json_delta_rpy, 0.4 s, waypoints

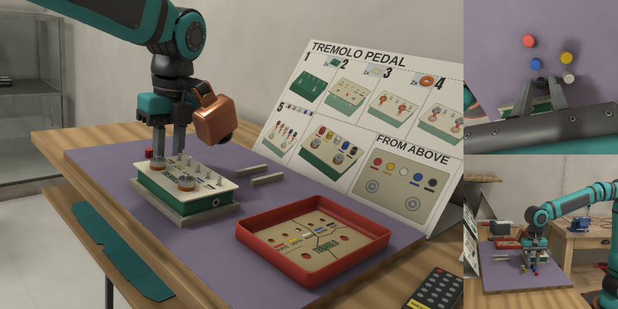R 638 264 40, 0 0 -100, 99 14 0, 27. Camera 354 -377 312, 52 78 -34, 85 -52 11

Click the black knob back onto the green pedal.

{"arm": {"position": {"x": 0.0, "y": 0.6, "z": -8.5}}}
